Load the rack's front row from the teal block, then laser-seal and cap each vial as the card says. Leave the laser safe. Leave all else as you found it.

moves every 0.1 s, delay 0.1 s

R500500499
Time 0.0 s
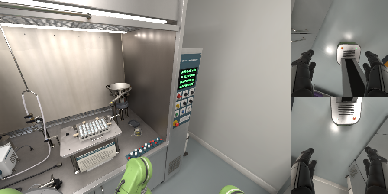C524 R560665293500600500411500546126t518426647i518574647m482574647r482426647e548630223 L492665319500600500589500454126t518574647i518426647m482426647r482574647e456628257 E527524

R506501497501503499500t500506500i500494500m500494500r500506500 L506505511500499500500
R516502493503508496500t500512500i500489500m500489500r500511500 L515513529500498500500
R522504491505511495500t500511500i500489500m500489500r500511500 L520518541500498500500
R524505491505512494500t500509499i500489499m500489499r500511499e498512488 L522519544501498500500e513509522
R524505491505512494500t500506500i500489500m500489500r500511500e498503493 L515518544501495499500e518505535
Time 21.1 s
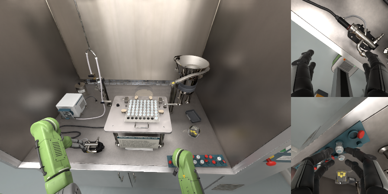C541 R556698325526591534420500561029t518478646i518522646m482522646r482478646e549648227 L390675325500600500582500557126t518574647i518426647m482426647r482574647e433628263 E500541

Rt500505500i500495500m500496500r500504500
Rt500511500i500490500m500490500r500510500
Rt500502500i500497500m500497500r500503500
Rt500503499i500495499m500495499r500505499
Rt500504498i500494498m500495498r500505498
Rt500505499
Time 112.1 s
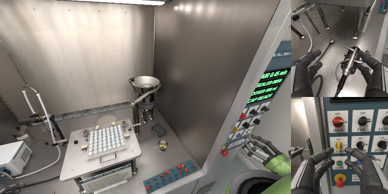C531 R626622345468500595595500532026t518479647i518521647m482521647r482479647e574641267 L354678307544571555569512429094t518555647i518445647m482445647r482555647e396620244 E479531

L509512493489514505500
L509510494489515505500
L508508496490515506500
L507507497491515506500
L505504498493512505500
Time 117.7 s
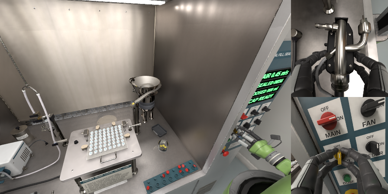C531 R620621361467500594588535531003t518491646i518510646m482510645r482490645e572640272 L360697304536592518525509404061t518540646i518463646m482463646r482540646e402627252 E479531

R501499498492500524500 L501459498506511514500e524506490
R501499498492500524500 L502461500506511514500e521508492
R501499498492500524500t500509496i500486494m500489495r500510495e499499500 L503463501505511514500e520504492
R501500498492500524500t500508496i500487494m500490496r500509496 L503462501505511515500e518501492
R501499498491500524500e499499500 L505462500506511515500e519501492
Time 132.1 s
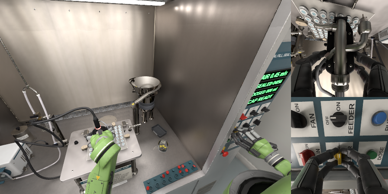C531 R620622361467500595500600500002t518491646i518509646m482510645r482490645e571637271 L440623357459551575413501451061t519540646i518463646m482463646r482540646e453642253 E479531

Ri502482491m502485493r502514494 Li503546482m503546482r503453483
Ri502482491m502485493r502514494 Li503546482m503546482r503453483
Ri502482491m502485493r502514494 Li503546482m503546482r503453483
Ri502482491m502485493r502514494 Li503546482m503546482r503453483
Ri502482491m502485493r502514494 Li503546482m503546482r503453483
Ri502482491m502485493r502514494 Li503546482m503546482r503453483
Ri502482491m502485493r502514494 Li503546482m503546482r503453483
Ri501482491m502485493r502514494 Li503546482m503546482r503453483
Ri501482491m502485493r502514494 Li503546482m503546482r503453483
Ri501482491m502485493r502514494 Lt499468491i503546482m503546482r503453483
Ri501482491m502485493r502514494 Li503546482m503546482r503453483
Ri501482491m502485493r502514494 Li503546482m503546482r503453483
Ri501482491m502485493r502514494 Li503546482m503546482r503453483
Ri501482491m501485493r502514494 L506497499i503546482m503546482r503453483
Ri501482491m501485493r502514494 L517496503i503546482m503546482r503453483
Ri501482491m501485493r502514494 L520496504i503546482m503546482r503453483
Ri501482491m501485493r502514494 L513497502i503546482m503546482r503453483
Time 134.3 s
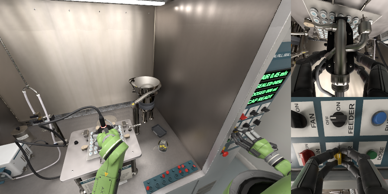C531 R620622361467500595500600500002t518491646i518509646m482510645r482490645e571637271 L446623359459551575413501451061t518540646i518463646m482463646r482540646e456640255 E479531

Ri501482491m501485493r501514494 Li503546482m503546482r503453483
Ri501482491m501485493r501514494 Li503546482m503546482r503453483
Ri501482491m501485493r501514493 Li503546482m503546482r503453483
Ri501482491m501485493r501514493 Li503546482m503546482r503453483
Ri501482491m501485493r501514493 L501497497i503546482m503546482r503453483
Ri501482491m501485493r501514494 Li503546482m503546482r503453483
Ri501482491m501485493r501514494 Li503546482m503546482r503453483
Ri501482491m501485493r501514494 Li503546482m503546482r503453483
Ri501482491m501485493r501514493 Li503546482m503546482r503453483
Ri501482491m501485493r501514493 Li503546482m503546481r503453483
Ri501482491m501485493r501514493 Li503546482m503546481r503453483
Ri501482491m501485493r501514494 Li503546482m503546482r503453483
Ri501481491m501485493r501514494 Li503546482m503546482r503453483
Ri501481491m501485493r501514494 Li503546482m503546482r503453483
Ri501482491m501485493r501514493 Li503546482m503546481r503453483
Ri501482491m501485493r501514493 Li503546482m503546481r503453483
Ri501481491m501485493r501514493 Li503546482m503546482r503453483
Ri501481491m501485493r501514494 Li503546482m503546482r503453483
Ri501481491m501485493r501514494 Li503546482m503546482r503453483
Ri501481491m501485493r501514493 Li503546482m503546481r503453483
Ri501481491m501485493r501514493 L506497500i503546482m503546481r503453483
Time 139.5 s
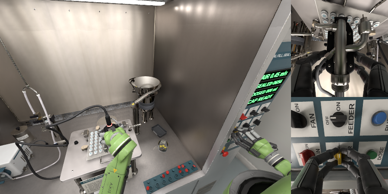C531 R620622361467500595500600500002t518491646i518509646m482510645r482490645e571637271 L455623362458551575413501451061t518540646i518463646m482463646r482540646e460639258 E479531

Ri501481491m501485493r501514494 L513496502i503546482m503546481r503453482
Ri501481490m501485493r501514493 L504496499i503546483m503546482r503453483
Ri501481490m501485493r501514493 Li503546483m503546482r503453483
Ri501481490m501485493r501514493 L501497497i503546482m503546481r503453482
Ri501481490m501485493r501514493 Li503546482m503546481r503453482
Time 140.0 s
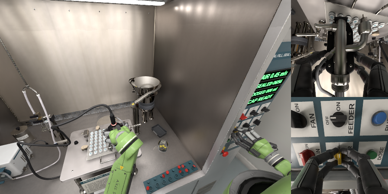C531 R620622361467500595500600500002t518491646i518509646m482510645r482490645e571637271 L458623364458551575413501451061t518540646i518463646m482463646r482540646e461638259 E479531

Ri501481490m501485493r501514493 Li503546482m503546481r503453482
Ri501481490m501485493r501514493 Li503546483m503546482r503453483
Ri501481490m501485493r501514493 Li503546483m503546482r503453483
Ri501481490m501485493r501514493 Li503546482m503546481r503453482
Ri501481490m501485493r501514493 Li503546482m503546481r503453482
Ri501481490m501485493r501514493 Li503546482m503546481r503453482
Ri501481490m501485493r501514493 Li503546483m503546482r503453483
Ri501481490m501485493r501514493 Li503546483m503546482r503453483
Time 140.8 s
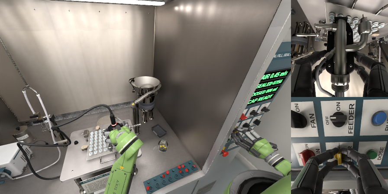C531 R620622361467500595500600500002t518491646i518509646m482510645r482490645e571637271 L458623363459551576413501451061t518540646i518463646m482463646r482540646e461638259 E479531

Ri501481490m501485493r501514493 Li503546482m503546481r503453482
Ri501481490m501485493r501514493 Li503546482m503546481r503453482
Ri501481490m501485493r501514493 Li503546482m503546481r503453482
Ri501481490m501485493r501514493 Li503546483m503546482r503453483
Ri501481490m501485493r501514493 Li503546483m503546482r503453483
Ri501481490m501485493r501514493 Li503546482m503546481r503453482
Ri501481490m501485493r501514493 Li503546482m503546481r503453482
Ri501481490m501485493r501514493 Li503546482m503546481r503453482
Ri501481490m501485493r501514493 Li503546483m503546482r503453483
Ri501481490m501485493r501514493 Li503546483m503546482r503453483
Ri501481490m501485493r501514493 Li503546482m503546481r503453482
Ri501481490m501485493r501514493 Li503546482m503546481r503453482
Ri501481490m501485493r501514493 Li503546482m503546481r503453482
Ri501481490m501485493r501514493 L506497499i503546483m503546482r503453483
Ri501481490m501485493r501514493 L516496503i503546483m503546482r503453483
Ri501481490m501485493r501514493 L520496504i503546482m503546481r503453482
Ri501481490m501485493r501514493 L513496502i503546482m503546481r503453482
Ri501481490m501485493r501514493 L505497499i503546482m503546481r503453482
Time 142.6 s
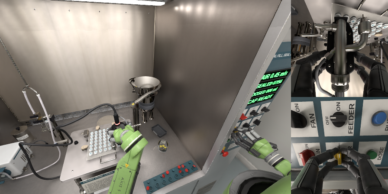C531 R620622361467500595500600500002t518491646i518509646m482510645r482490645e571637271 L464623365459551575413501451061t518540646i518463646m482463646r482540646e464636261 E479531

Ri501481490m501485493r501514493 Li503546483m503546482r503453483
Ri501481490m501485493r501514493 Li503546483m503546482r503453483
Ri501481490m501485493r501514493 Li503546482m503546481r503453482
Ri501481490m501485493r501514493 Li503546482m503546481r503453482
Ri501481490m501485493r501514493 Li503546482m503546481r503453482
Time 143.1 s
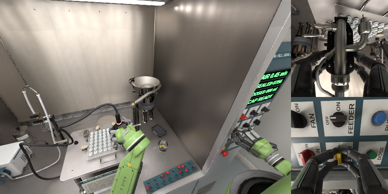C531 R620622361467500595500600500002t518491646i518509646m482510645r482490645e571637271 L464623366459551576413501451061t518540646i518463646m482463646r482540646e464636261 E479531

Ri501481490m501485493r501514493 Li503546483m503546482r503453483
Ri501481490m501485493r501514493 Li503546483m503546482r503453483
Ri501481490m501485493r501514493 Li503546482m503546481r503453482
Ri501481490m501485493r501514493 L500497497i503546482m503546481r503453482
Ri501481490m501485493r501514493 Li503546482m503546481r503453482
Ri501481490m501485493r501514493 Li503546483m503546482r503453483
Ri501481490m501485493r501514493 Li503546483m503546482r503453483
Ri501481490m501485493r501514493 Li503546482m503546481r503453482
Ri501481490m501485493r501514493 Li503546482m503546481r503453482
Ri501481490m501485493r501514493 Li503546482m503546481r503453482
Ri501481490m501485493r501514493 Li503546483m503546482r503453483
Ri501481490m501485493r501514493 Li503546483m503546482r503453483
Ri501481490m501485493r501514493 Li503546482m503546481r503453482
Ri501481490m501485493r501514493 Li503546482m503546481r503453482
Ri501481490m501485493r501514493 Li503546482m503546481r503453482
Ri501481490m501485493r501514493 Li503546483m503546482r503453483
Ri501481490m501485493r501514493 Li503546483m503546482r503453483
Ri501481490m501485493r501514493 Li503546482m503546481r503453482
Ri501481490m501485493r501514493 Li503546482m503546481r503453482
Ri501481490m501485493r501514493 L501494498i503546482m503546481r503453482
Ri501481490m501485493r501514493 L501487498i503546483m503546482r503453483
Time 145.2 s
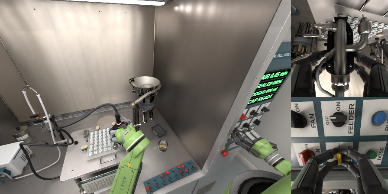C531 R620622361467500595500600500002t518491646i518509646m482510645r482490645e571637271 L464623366459551576413501451061t518540646i518463646m482463646r482540646e464636261 E479531

Ri501481490m501485493r501514493 L501482497i503546483m503546482r503453483
Ri501481490m501485493r501514493 L500481497i503546482m503546481r503453482
Ri501481490m501485493r501514493 L500483498i503546482m503546481r503453482
Ri501481490m501485493r501514493 L501488498i503546482m503546481r503453482
Ri501481490m501485493r501514493 Li503546483m503546482r503453483
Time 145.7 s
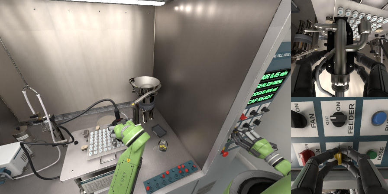C531 R620622361467500595500600500002t518491646i518509646m482510645r482490645e571637271 L464616366459551576413501451061t518540646i518463646m482463646r482540646e466633264 E479531

Ri501481490m501485493r501514493 Li503546483m503546482r503453483
Ri501481490m501485493r501514493 Li503546482m503546481r503453482
Ri501481490m501485493r501514493 Li503546482m503546481r503453482
Ri501481490m501485493r501514493 Li503546482m503546481r503453482
Ri501481490m501485493r501514493 Li503546483m503546482r503453483
Ri501481490m501485493r501514493 Li503546483m503546482r503453483
R500499498503500493500i501481490m501485493r501514493 Li503546482m503546481r503453482
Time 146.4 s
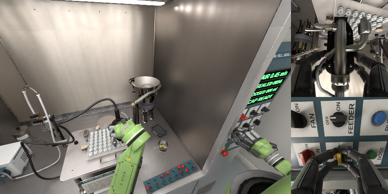C531 R620622361467500595500600500002t518491646i518509646m482510645r482490645e571637271 L464616365459551576413501451061t518540646i518463646m482463646r482540646e466633264 E479531

R500499498508500477500i501481490m501485493r501514493 Li503546482m503546481r503453482
R500499498512500465500t499509496i501484492m501488495r501512495 Li503546482m503546481r503453482
R500499498514500461500t499508496i501486493m501490496r501510496 Li503546482m503546481r503453482
R501499498514500461500t499510496i501484492m501488495r501512495 Li503546483m503546482r503453483
R501499498514500461500t500511495i501482491m501486494r501514494 Li503546483m503546482r503453483
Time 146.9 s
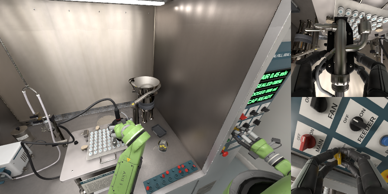C531 R619622361467500594556580519003t518491646i518509646m482510645r482490645e571639271 L464616365459551576413501451061t518540646i518463646m482463646r482540646e465633264 E479531

R500499498515500461500t500512494i501482491m501486493r501515493 Li503546482m503546481r503453482
R500499498514500461500i501482491m501486493r501515493 Li503546482m503546481r503453482
R500499498514500462500i501482491m501486493r501515493 Li503546482m503546481r503453482
R500499498514500461500 Li503546482m503546481r503453482
R500499498512500469500 Li503546482m503546481r503453482
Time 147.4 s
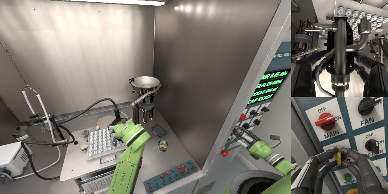C531 R619622361467500594593515533002t519491646i518509646m482510645r482490645e572641272 L464616365459551576413501451061t518540646i518463646m482463646r482540646e465633264 E479531

R500499498506500484500i501482490m501486493r501515493 Li503546483m503546482r503453483
Ri501482490m501486493r501515493 Li503546483m503546482r503453483
Ri501482490m501486493r501515493 Li503546482m503546481r503453482
Rt499508496i501487494m501492496r501509496 Li503546482m503546481r503453482
Ri501487494m501492496r501509496 Li503546482m503546481r503453482
Ri501487494m501492496r501509496 Li503546482m503546481r503453482
Rt500505498i501493497m501495498r501505498 Li503546482m503546481r503453482
R501499497t500501500i500499500m500499500r500501500 Li503546482m503546481r503453482
R501499496t500499500i500501500m500501500r500499500 Li503546482m503546481r503453482
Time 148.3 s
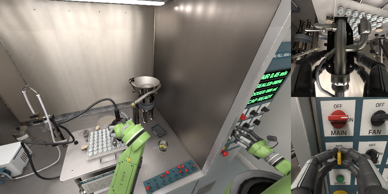C531 R619622361467500594594500533004t519490646i518510646m482510645r482489646e572642272 L464616365459551576413501451061t518540646i518463646m482463646r482540646e465633264 E479531

R501499496t500499500i500502500m500502500r500499500 Li503546482m503546481r503453482
R502499493t500498500i500502500m500502500r500498500 Li503546482m503546481r503453482
R503499489t500498500i500503500m500503500r500498500 Li503546482m503546481r503453482
R505499481t500491500i500509500m500509501r500491500 L500496497i503546482m503546481r503453482
R509498470t500489500i500510501m500510501r500490501 Li503546482m503546481r503453482
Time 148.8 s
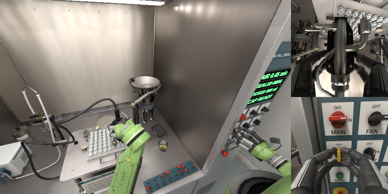C531 R621622356467500594594500533013t519485647i518514646m482514645r482485646e572642270 L464616365459551576413501451061t518540646i518463646m482463646r482540646e465633264 E479531

R512498463t500492500 Li503546482m503546481r503453482
R513499461i500505500 Li503546482m503546481r503453482
R510499468m500502500 Li503546482m503546481r503453482
R505499484 Li503546482m503546481r503453482
R501499495i500501500 Li503546482m503546481r503453482
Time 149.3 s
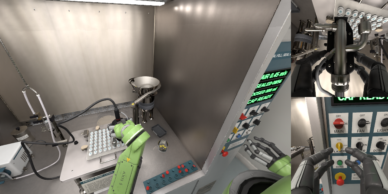C531 R626622341467500595595500533029t519477647i518522646m482522646r482477647e574641265 L464616366459551576413501451061t518540646i518463646m482463646r482540646e465633264 E479531

Li503546482m503546481r503453482
Li503546482m503546481r503453482
Li503546482m503546481r503453482
Li503546482m503546481r503453482
R500498497 Li503546482m503546481r503453482
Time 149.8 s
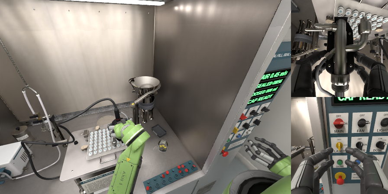C531 R626622340467500594594500533029t519477647i518523646m482522646r482477647e574641265 L464616366459551576413501451061t518540646i518463646m482463646r482540646e465633264 E479531

R499498497 Li503546482m503546481r503453482
Li503546482m503546481r503453482
Li503546482m503546481r503453482
Li503546482m503546481r503453482
Rm500501500 Li503546482m503546481r503453482
Rt500493502i500507502m500507502r500494501 Li503546482m503546481r503453482
Rt500479505i500522505m500522505r500478504 Li503546482m503546481r503453482
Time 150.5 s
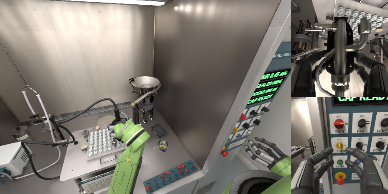C531 R626622340467500594594500533032t519476647i518524647m482524647r482476647e574641265 L464616366459551576413501451061t518540646i518463646m482463646r482540646e465633264 E479531

Rt500463503i500539503m500538503r500461502 Li503546482m503546481r503453482
Rt500457498i500543498m500543498r500458499 Li503546482m503546481r503453482
Rt500471496i500532495m500532495r500468496 Li503546482m503546481r503453482
Rt500483496i500517496 Li503546482m503546481r503453482
Rt500493498m500507498 Li503546482m503546481r503453482
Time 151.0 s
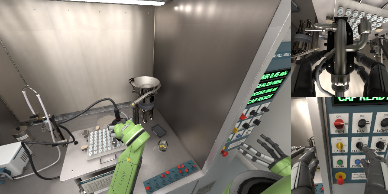C531 R626622340467500594594500533126t519429647i518572647m482571647r482429648e574641265 L464616366459551576413501451061t518540646i518463646m482463646r482540646e465633264 E479531

Li503546482m503546481r503453482
Rt500499500 Li503546482m503546481r503453482
R499500497500500499500t500505500i500498500m500497500r500501500 L499496496i503546482m503546481r503453482
R494512495498499494500t499512500i500492500m500491500r500507500 L487492489499500500500i503546482m503546481r503453482
R488526493495499487500t499512500i500488500m500488500r500511500 L471487480499498498500i503546482m503546481r503453482
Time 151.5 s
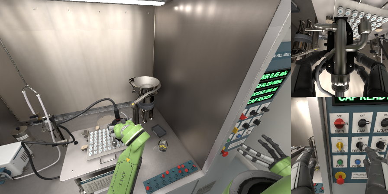C531 R625625340467503594594497534125t519430647i518571647m482570647r482429647e573642265 L462615364459552575413502451061t518540646i518463646m482463646r482540646e464633263 E479531

R483532491494498483500t500510500i500489500m500488500r500511500 L460490473499497497500i503546482m503546481r503453482
R482532489493497483500t500507500i500489500m500489500r500510500 L455498469498497497500i503546482m503546481r503454482
R483532489493496483500t500506500i500489500m500489500r500510500 L453502469498497497500i503546482m503546481r503454482
R483531489494495483500t500505500i500489500m500488500r500510500 L454502469498497497500i503546482m503546481r503453482e480510484
R483529489494494484500t500505500i500489500m500489500r500510500 L455502469498497497500i503546483m503546482r503453483
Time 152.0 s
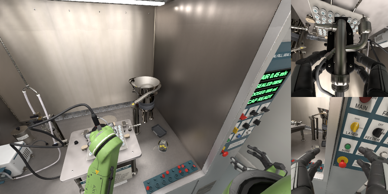C531 R616643335466525591587472540093t518444647i518553647m482552647r482446647e565646263 L438615350460557571416508446061t518540646i518463646m482463646r482540646e454636255 E479531

R484528488494494484500t500506499i500489497m500488495r500510499 L455502469498496497500i503546482m503546481r503454482
R483525487495493484500t500507500i500489493m500488491r500510496 L454501469498496497500i503546482m503546481r503454482
R482524487495492484500t500508500i500488488m500487486r500511491 L453502469498497497500i503546482m503546481r503454482
R481522487496492484500t500509497i500488486m500489488r500513485 L454501469498497497500i503546482m503546481r503454482
R481520488496491484500t500509493i500489490m500490492r500511487 L454501468498496497500i503546482m503546481r503454482
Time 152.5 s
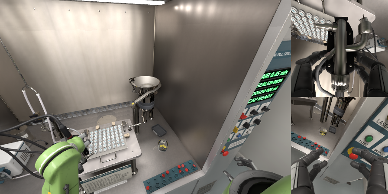C531 R607657329466544583569452554063t518455646i518534636m482532634r482463639e555649261 L413617334461564566421513440061t518540646i518463646m482463646r482540646e444638246 E479531

R481517489497490484500t500509491i500490495m500490497r500510492 L454502469498496496500i503546482m503546481r503454482
R482516490497490485500t500510488i500491499m500494499r500510497 L455502469498496496500i503546483m503546482r503454483
R482514491497490486500t500511490i500494500m500495500r500506500 L456505470498496496500i503546483m503546482r503454483e487499491
R481512492498489486500t500509493i500495500m500496500r500505500 L456508471497495494500i503546482m503546481r503454482e487499493
R481510493499488486500t500507497m500496500r500505500 L458515473496493491500i503546482m503546481r503454482e487498495
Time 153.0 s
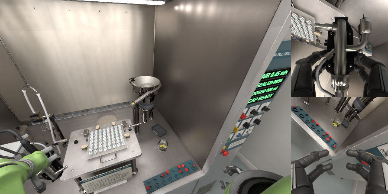C531 R596666324466558574541439567035t518471631i518522631m482523631r482476631e546651260 L388621319464571560428519433061t518540646i518463646m482463646r482540646e436636240 E479531

R481509494499487486500t500507499 L461520475496491489500i503546482m503546481r503454482
R481507496500487487500t500506500 L467526479495490488500i503546483m503546482r503454483
R482505498500487488500 L473527483495490488500i503546483m503546482r503454483
R482505500500486488500t500499500i500498499m500498499r500502499 L479529487495489487500i503546482m503546481r503454482
R483504501500486488500t500502499i500494498m500494498r500506498 L483529490495489487500i503546482m503546481r503454482
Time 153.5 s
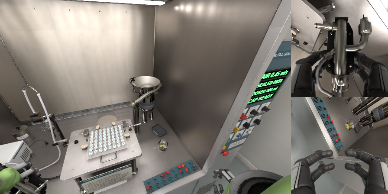C531 R586670323465568565507433574026t518478631i518520631m482520631r482480631e539652258 L371638309474585547448529420061t518540646i518463646m482463646r482540646e430634239 E479531

R483503503501485489500t500499500i500499500m500499500r500501500 L487531492494490487500i503546482m503546481r503454482
R483503504501485490500t500502500i500501500m500502500r500498500 L489531494494490487500i503546483m503546482r503454483
R483503505500485490500i500503501m500504501r500497501 L491531495495490487500i503546483m503546482r503454483
R483503506500485490500 L492530496495490487500i503546482m503546481r503454482
R484503507500485490500 L493530496495490487500i503546482m503546481r503454482
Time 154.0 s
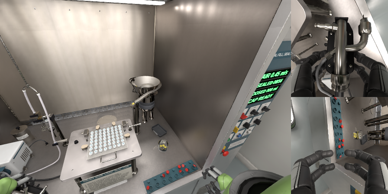C531 R575672325463575555472435570024t518479630i518520630m482520630r482481630e536653256 L364658306492594533473530408061t518540646i518463646m482463646r482540646e424632242 E479531

R485503508500485490500 L493530497495490487500i503546482m503546481r503454482
R485504509500485490500 L494529497495490486500i503546483m503546482r503454483
R485505510500485491500 L495528497495490486500i503546483m503546482r503454483
R485505510499484491500e502500501 L496528497495490487500i503546483m503546482r503454483e483501509
R486505510499484490500 L496527498495490487500i503546482m503546481r503454482e482501509
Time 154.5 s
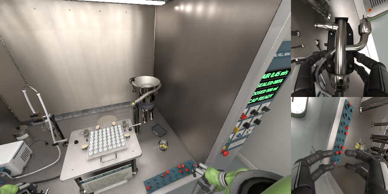C531 R566675331464583543441444558025t518480630i518520631m482520630r482480630e537653256 L361676305513596523499524403061t518540646i518463646m482463646r482540646e415630246 E479531

R487505511499485490500e503502502 L497526498495490487500i503546482m503546481r503454482e481496509
R487505512499485490500 L498526498495490486500i503546483m503546482r503454483
R486505512499485490500 L498525498495489486500i503546483m503546482r503454483
R486506512499486490500 L499526498495489486500i503546483m503546482r503454483
R486505512499486489500 L499526499495490487500i503546483m503546482r503454483
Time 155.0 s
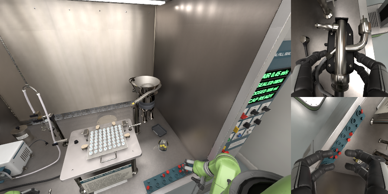C531 R558678337471590531417460539025t518480630i518520631m482520630r482480630e540654258 L360693304536592518523510403061t518540646i518463646m482463646r482540646e403627251 E479531

R486505512499486489500 L499526499495490487500i503546483m503546482r503454483
R486504513499486489500 L500524499496493491500i503546482m503546481r503454482
R486504513499486489500 L501522499498496495500i503546482m503546481r503454483
R486503512500486489500 L502515499i503546482m503546481r503454483
R485503512500486488500 L501506498i503546482m503546481r503454483
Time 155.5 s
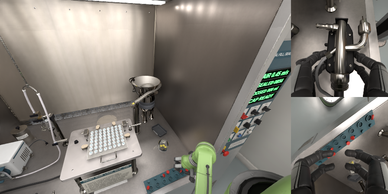C531 R550681344484596522403481515025t518480630i518520631m482520630r482480630e542655263 L360707304547586517535500406061t518540646i518463647m482463646r482540646e393624256 E479531

R484501513500486488500 Li503546482m503546481r503454483
R484500512501487489500 Li503546482m503546481r503454483
R487500509501490491500 Li503546482m503546481r503454483
R491499506501493494500 Li503546482m503546481r503454483
R496499503500497497500 Li503546482m503546481r503454483
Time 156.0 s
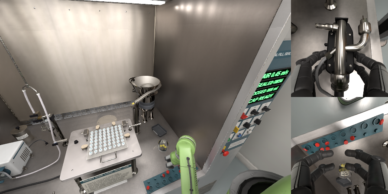C531 R542682350498598521400500494025t518480630i518520631m482520630r482480630e540655268 L360707304547587517534500406061t518540646i518463646m482463646r482540646e392625256 E479531

R500499501500499499500 Li503546482m503546481r503454483
Li503546482m503546481r503454483
Li503546482m503546481r503454483
Li503546482m503546481r503454483
Li503546482m503546481r503454483
R502500499 Li503546482m502546481r503454483
R503501500 Li503546482m502546481r503454483
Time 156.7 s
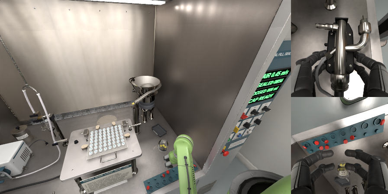C531 R542682351499598521400501493025t518480630i518520631m482520630r482480630e540655269 L360707304547586517535500406061t518540646i518463646m482463646r482540646e392625256 E479531

R503501500 Li502546482m502546481r502454483
Li502546482m502546481r502454483
Li502546482m502546481r502454483
Li502546482m502546481r502454483
R500500498500502500500 L502499499t500477495i502534490m502534490r502466491
R492503495501509499500 Lt500493499i501511499m501511499r501490499
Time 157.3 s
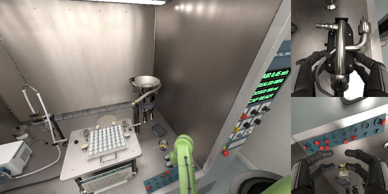C531 R542682351499598521400501494025t518480630i518520631m482520630r482480630e540655269 L360707304547586517534500406061t518540646i518463646m482463646r482540646e392625256 E479531

R485505491502515497500 Lt500501500i500499500m500499500r500501500
R482506489502518496500 Lt500501500i500499500m500499500r500501500
R481507489501519496500 L501498499t500502500i500499500m500499500r500501500
R481507490501518496500 L502494499t500502500i500499500m500499500r500502500
R481507490502518496500 L502486499t500506500i500493500m500493500r500506500
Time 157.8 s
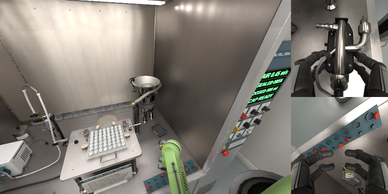C531 R533686346514597521404508526025t518480630i518520631m482520630r482480630e539656264 L360706304547586517535500406067t518543646i518460647m482459647r482542646e392625256 E479531

R482506490502519497500 L502470499t500511500i500486499m500486499r500512500
R482506490501518497500 L502455498t500511500i500486499m500482499r500512500
R482507490501518496500 L504450493i500491500m500490500
R482507490502519496500 L506451487t501503500
R482507490502519497500 L509456479m500501500r500501500
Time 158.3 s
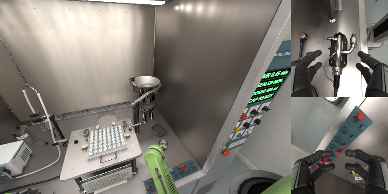C531 R523689342527595517418513555025t518480630i518520631m482520630r482480630e537655264 L360687302546587518535501406093t518555646i518446646m482443646r482554646e397620253 E479531

R482506490501518497500 L510463475
R482506490501518497500 L507479483m500501500
R481507490502519497500 L503493493
R481509491502519497500 L501499499
R482512491501518497500
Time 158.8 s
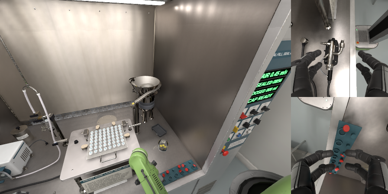C531 R512694336540591508447516583025t518480630i518520631m482520630r482480630e531651270 L363675295547587518535500406094t519555646i518445647m482445646r482555646e402613248 E479531

R485520492501516497500
R489525493501512498500
R494518495501506499500
R499507498500502501500
hold
